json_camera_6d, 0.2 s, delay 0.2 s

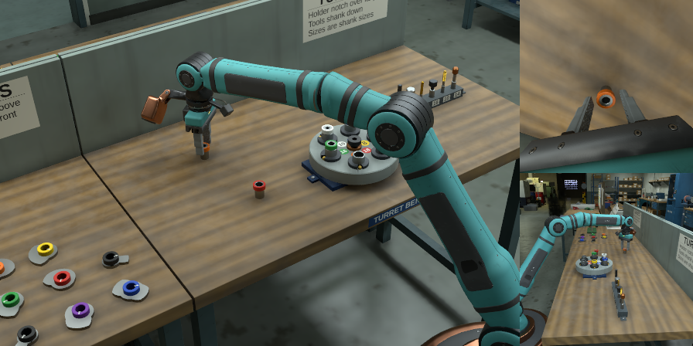R -153 -77 1925, 3 81 59, -28 57 -77, 48. Base. Camera 1102, -3 -81 -59
{"arm": {"position": [-0.153, -0.077, 1.925], "rotation": [0.959, 0.143, -0.244, -0.282, 0.571, -0.771], "gripper": 0.048}, "base": [0.000, 0.000, 0.000]}

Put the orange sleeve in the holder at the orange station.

{"arm": {"position": [-0.153, -0.076, 1.926], "rotation": [0.959, 0.144, -0.244, -0.282, 0.571, -0.771], "gripper": 0.008}, "base": [0.000, 0.000, 0.000]}
